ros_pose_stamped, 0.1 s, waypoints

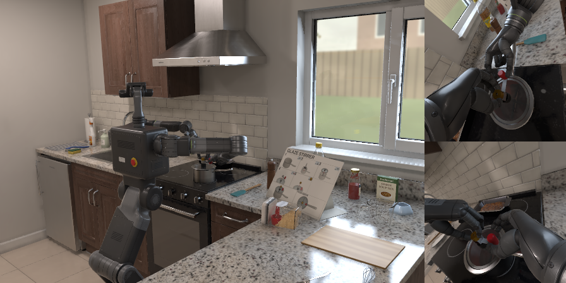R 513 -44 151, -6 88 -47, 100 7 0, 35, tips 15 22 124, 24 72 126, 7 72 125, -10 40 66, -21 39 60. L 502 19 163, 1 0 -100, -59 80 -1, 18, tips 15 -31 124, 24 -64 126, 6 -63 125, -10 -43 56, -22 -42 50. Base. Camera -1311 -1638 744, 74 64 -19, 65 -76 -3
right_pose: {position: {x: 0.5132, y: -0.0443, z: 0.1507}, orientation: {x: -0.584, y: -0.627, z: -0.352, w: 0.377}}
right_gripper: {position: 0.0351}
right_thumb: {thumb_x: 0.0149, thumb_y: 0.0216, thumb_z: 0.1239}
right_index: {index_x: 0.0242, index_y: 0.0719, index_z: 0.1258}
right_middle: {middle_x: 0.0067, middle_y: 0.0715, middle_z: 0.1251}
right_ring: {ring_x: -0.0098, ring_y: 0.0399, ring_z: 0.0657}
right_little: {little_x: -0.0213, little_y: 0.0391, little_z: 0.0596}
left_pose: {position: {x: 0.5025, y: 0.0185, z: 0.1632}, orientation: {x: -0.312, y: 0.950, z: -0.001, w: 0.004}}
left_gripper: {position: 0.0179}
left_thumb: {thumb_x: 0.0149, thumb_y: -0.0306, thumb_z: 0.1241}
left_index: {index_x: 0.0241, index_y: -0.0636, index_z: 0.1257}
left_middle: {middle_x: 0.0062, middle_y: -0.0632, middle_z: 0.1247}
left_ring: {ring_x: -0.0100, ring_y: -0.0429, ring_z: 0.0560}
left_little: {little_x: -0.0220, little_y: -0.0420, little_z: 0.0504}
base: {forward: 0.0000, left: 0.0000, turn_left: 0.000}

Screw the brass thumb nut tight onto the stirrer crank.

right_pose: {position: {x: 0.5137, y: -0.0451, z: 0.1512}, orientation: {x: -0.584, y: -0.627, z: -0.352, w: 0.376}}
right_gripper: {position: 0.0191}
right_thumb: {thumb_x: 0.0150, thumb_y: 0.0284, thumb_z: 0.1237}
right_index: {index_x: 0.0242, index_y: 0.0720, index_z: 0.1258}
right_middle: {middle_x: 0.0067, middle_y: 0.0716, middle_z: 0.1260}
right_ring: {ring_x: -0.0098, ring_y: 0.0399, ring_z: 0.0658}
right_little: {little_x: -0.0210, little_y: 0.0393, little_z: 0.0588}
left_pose: {position: {x: 0.5020, y: 0.0183, z: 0.1632}, orientation: {x: -0.310, y: 0.951, z: -0.001, w: 0.003}}
left_gripper: {position: 0.0034}
left_thumb: {thumb_x: 0.0102, thumb_y: -0.0428, thumb_z: 0.1201}
left_index: {index_x: 0.0226, index_y: -0.0543, index_z: 0.1229}
left_middle: {middle_x: 0.0058, middle_y: -0.0573, middle_z: 0.1231}
left_ring: {ring_x: -0.0101, ring_y: -0.0431, ring_z: 0.0559}
left_little: {little_x: -0.0216, little_y: -0.0420, little_z: 0.0503}
base: {forward: -0.0001, left: 0.0004, turn_left: 0.000}
